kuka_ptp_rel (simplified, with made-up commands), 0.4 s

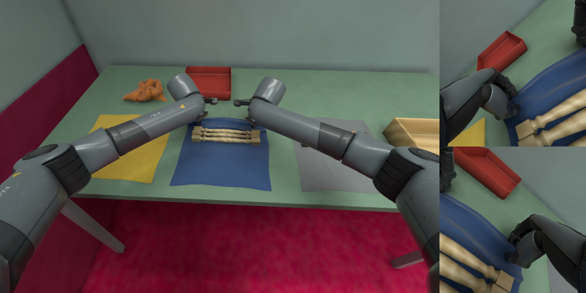R joints 57 39 -63 80 38 -63 62, 715 -126 16, -1 1 -100, 100 -6 -1, 20, tips 17 28 123, 25 64 124, 6 64 124, -14 62 121. L joints 59 31 -61 72 39 -60 53, 730 80 16, -1 -1 -100, -100 6 1, 18, tips 17 -30 124, 25 -65 124, 6 -64 124, -14 -64 121. Torso joints 584. Base. Head 0 49. Camera 126 0 537, 66 0 -75, 0 -100 0

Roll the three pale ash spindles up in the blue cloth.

R: PTP_REL {A1 -0.60, A2 0.66, A3 0.14, A4 1.56, A5 -0.45, A6 -0.50, A7 0.59}
R: GRIP(8.3)
R: SET_thumb({thumb_x 0.1, thumb_y 4.7, thumb_z 0.1})
R: SET_index({index_x -0.5, index_y -4.9, index_z -0.2})
R: SET_middle({middle_x 0.0, middle_y -5.2, middle_z -0.1})
R: SET_ring({ring_x 0.6, ring_y -6.3, ring_z 0.1})
L: PTP_REL {A1 -0.79, A2 0.81, A3 0.16, A4 2.06, A5 -0.65, A6 -0.69, A7 0.82}
L: GRIP(5.4)
L: SET_thumb({thumb_x 0.0, thumb_y -5.3, thumb_z -0.1})
L: SET_index({index_x -0.5, index_y 5.0, index_z -0.2})
L: SET_middle({middle_x 0.0, middle_y 5.1, middle_z 0.0})
L: SET_ring({ring_x 0.5, ring_y 6.1, ring_z 0.0})
